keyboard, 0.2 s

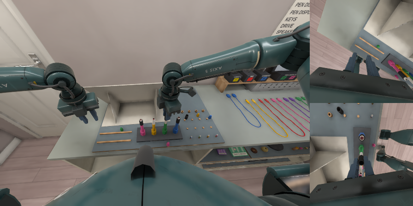R 54 378 290, 0 100 0, 33 1 -94, 16. L -274 364 261, -5 100 2, 91 4 40, 29. Base. Head -4 46. Camera 557, 0 71 70, 100 0 0

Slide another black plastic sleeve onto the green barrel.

R> f12 x16
